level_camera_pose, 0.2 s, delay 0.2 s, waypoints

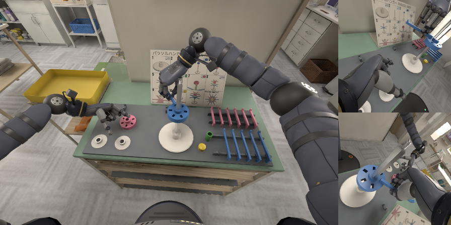R 5 395 409, -4 100 3, -90 -2 -44, 3, tips 15 38 124, 23 56 125, 6 56 126, -10 43 56, -22 42 51. L -209 484 335, 67 60 -44, -43 -17 -89, 67, tips 15 10 124, 15 -101 125, 7 -44 74, -10 -40 66, -22 -39 59. Base. Head 0 51. Camera 628, 0 78 63, 100 0 0
R501599352496600503410498456003t500500500i500500500m500500500r500500500l500500500 L448621334567560456457483411067t500500500i500500500m500500500r500500500l500500500 B500500500 E500500

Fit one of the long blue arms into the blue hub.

R501600353496600503410498456000t502513495i499492497m499492496l501499500 Lt500501500i500498499
